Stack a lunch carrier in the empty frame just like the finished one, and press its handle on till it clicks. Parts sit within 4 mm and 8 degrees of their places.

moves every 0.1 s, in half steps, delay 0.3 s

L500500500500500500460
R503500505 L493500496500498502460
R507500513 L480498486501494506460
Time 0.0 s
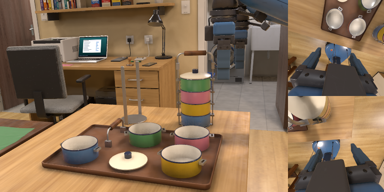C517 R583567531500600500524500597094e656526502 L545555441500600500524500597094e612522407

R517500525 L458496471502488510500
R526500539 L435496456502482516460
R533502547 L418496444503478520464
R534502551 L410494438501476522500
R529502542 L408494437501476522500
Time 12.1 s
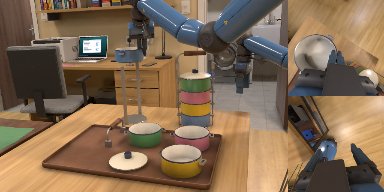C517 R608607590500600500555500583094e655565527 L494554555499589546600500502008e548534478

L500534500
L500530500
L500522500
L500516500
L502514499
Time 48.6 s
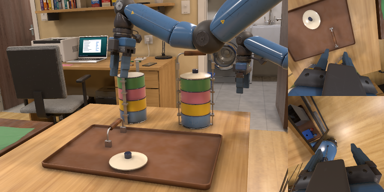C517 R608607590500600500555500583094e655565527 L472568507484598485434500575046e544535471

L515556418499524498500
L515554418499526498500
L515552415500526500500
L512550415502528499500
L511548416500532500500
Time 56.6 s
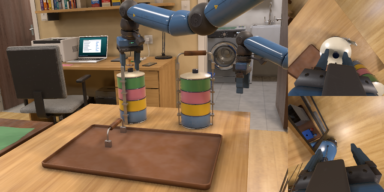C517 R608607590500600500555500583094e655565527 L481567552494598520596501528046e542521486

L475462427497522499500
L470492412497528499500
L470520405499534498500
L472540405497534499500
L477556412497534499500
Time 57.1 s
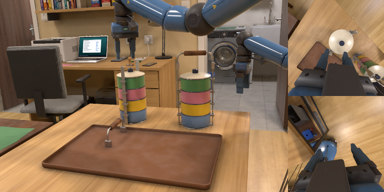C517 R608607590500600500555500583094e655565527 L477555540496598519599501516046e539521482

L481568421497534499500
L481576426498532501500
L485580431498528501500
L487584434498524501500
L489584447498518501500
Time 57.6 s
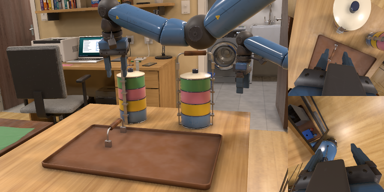C517 R608607590500600500555500583094e655565527 L470567518503598518599500486046e536529468

L492582460500512500500
L496562476500508500500
L499540491
L499518498
hold
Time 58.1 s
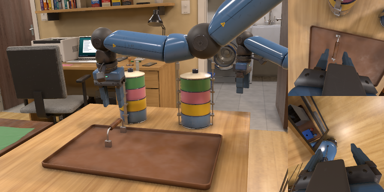C517 R608607590500600500555500583094e655565527 L467592501506598517594500466046e536534460

hold
L500506500
L500518500
L500536500
L502550499
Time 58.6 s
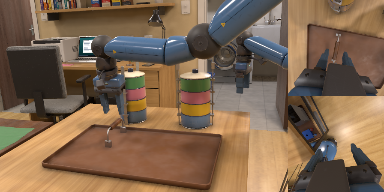C517 R608607590500600500555500583094e655565527 L467596501506598516594500465046e536534459

L502548499
L500540500500500500460
L500528500500500500460
L500518500501500502460
L500510500
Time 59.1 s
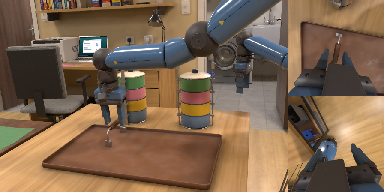C517 R608607590500600500555500583094e655565527 L467607501506598516594500465046e535533460

L502502499498500501461
hold
hold
L500502500
hold
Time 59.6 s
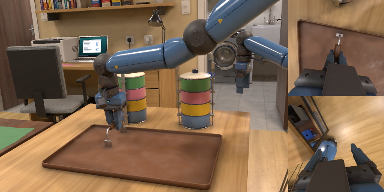C517 R608607590500600500555500583094e655565527 L467610501506599516594500465017e534532460

hold
L500488500
L501470502
L503442505
L506420506500502500500
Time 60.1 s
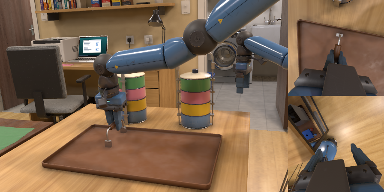C517 R608607590500600500555500583094e655565527 L467610501506599516594500465017e534532460

L503406508500504500500
L493402512500508500500
L472406512501508502500
L451412509501508502500
L440416514501508502500
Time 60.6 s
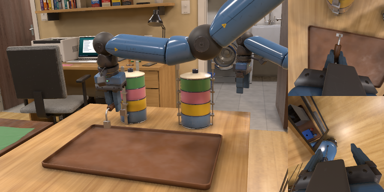C517 R608607590500600500555500583094e655565527 L467591502505599516593501463017e537535460

L444418523
L462420537501504502500
L481422554
L504428567500502500500
L523432574500502500500
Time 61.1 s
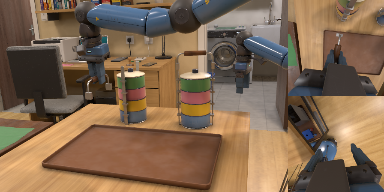C517 R608607590500600500555500583094e655565527 L454568507505599516590502457017e525517464

L538442578
L548452579
L555460579
L561468577
L566478576
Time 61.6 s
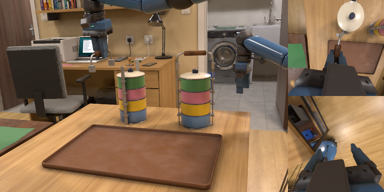C517 R608607590500600500555500583094e655565527 L459550527505599516589503455017e523501475

L566488574
L558504562
L548518547
L529524529
L513522513
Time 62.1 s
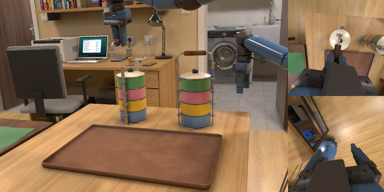C517 R608607590500600500555500583094e655565527 L476543548505599516589503455017e532502487

L504514502
hold
hold
hold
L502500499
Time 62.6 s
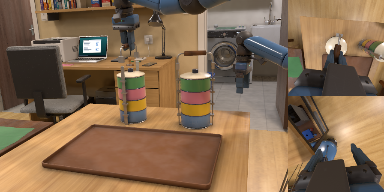C517 R608607590500600500555500583094e655565527 L481549553505598516589503455017e536505490

L503504498
L504508495
L502508496
L501508497
L500510500
L500510500
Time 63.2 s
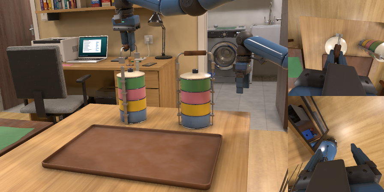C517 R608607590500600500555500583094e655565527 L482550553505598516589503455017e536506489

L500508500
L502510499
L502510499
L500510500
L502510499
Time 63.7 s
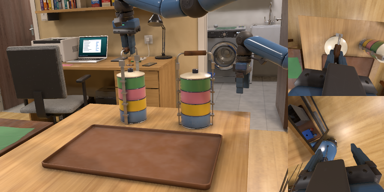C517 R608607590500600500555500583094e655565527 L482552552505598517589503455017e537507489

L500510500
L500510500
L500508500
L502506499
hold
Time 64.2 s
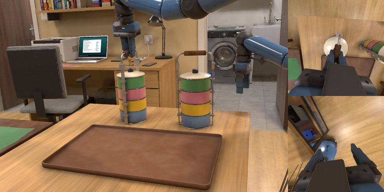C517 R608607590500600500555500583094e655565527 L482555552505598517589503455017e537508489

hold
L500500500
hold
hold
hold
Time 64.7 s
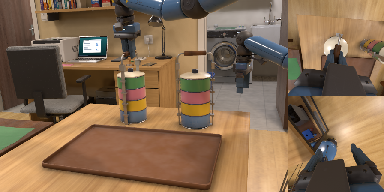C517 R608607590500600500555500583094e655565527 L482556552505599516589503455017e537508489

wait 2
L501506497
L501512497
L501518497
L501524497
L501528497
L502532499
hold
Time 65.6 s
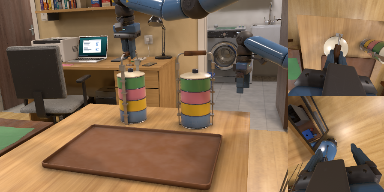C517 R609607590500600500555500583094e655565527 L482556552505598517589503455017e537509489

L501534497
hold
hold
L502524496
L502512496
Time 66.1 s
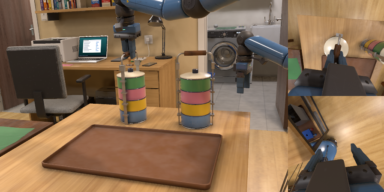C517 R609607589500600500555500583094e655565527 L482557553504598517589504455017e537508489

L501502497
L502494496
L502492496
hold
hold
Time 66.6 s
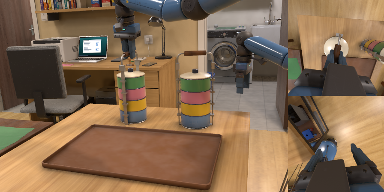C517 R608607590500600500555500583094e655565527 L482556553504598517589504455017e537509489

L502496499
L502498499500500500539
hold
hold
hold
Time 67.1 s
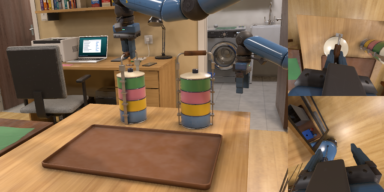C517 R608607590500600500555500583094e655565527 L482556552505598517589503455017e537509489

hold
hold
L502502499
hold
L500500500
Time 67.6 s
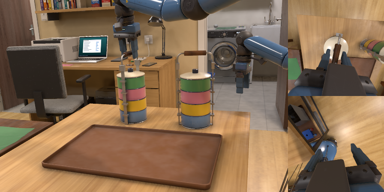C517 R608607590500600500555500583094e655565527 L482556552505598517589503455038e537509489

L500488500
L502474499
L502452499
L502432499
L503424501
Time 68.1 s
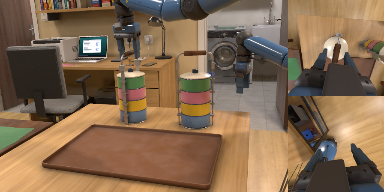C517 R608607590500600500555500583094e655565527 L482555552505598517589503455056e537509489

L504428499
L502444499
L502466499
L500486500
hold
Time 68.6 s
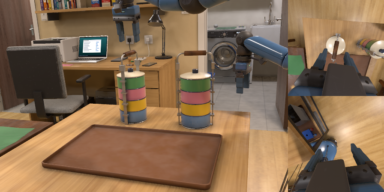C517 R608607590500600500555500583094e655565527 L482538552505598517589503455056e536504490

L499500498
hold
hold
hold
hold
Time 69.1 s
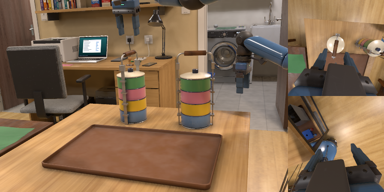C517 R608607590500600500555500583094e655565527 L482534552505598517589503455056e535501491

hold
hold
hold
hold
hold
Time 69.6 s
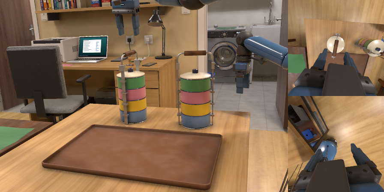C517 R608607590500600500555500583094e655565527 L482534552505598517589503455056e535501491

hold
hold
hold
hold
hold
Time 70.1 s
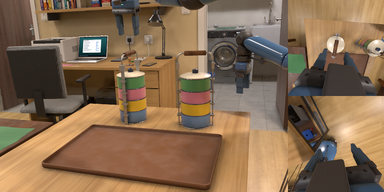C517 R608607590500600500555500583094e655565527 L482534552505598517589503455056e535501491

done
